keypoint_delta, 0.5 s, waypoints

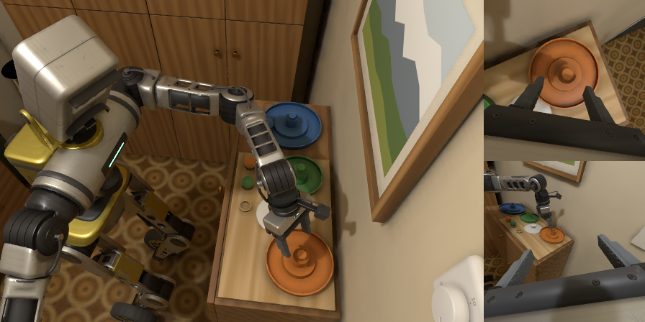R -158 596 67, 82 25 51, 57 -42 -70, 110. L 133 778 331, 27 93 -24, -68 1 -73, 68. Base. Camera 881, 1 81 58, 100 -1 0

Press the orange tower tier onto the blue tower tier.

R500500500 L502512492500500500500500500 B500500500
